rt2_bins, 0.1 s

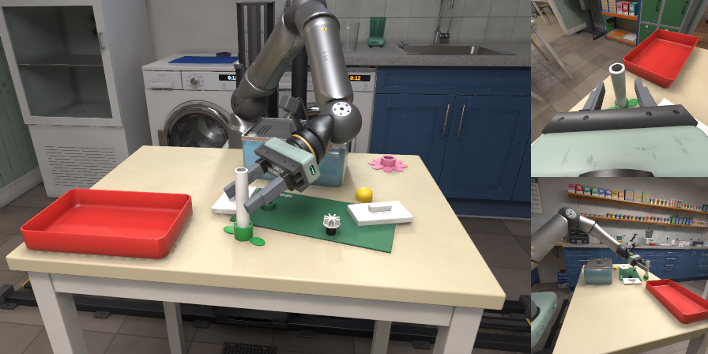R 690 106 75, 61 -68 -40, -75 -67 0, 54. Camera 1230 224 360, -90 -13 -41, -14 99 -1

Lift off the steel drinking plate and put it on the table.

0 128 128 128 128 128 128 130
